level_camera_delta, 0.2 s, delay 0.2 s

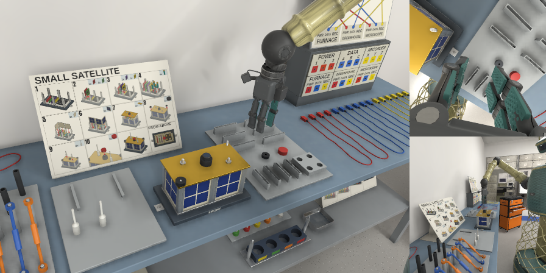R 218 533 856, -1 100 -1, 66 1 75, 42. Camera 1518, 5 57 82, 100 -9 0

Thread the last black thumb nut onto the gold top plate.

R546543547501449500500
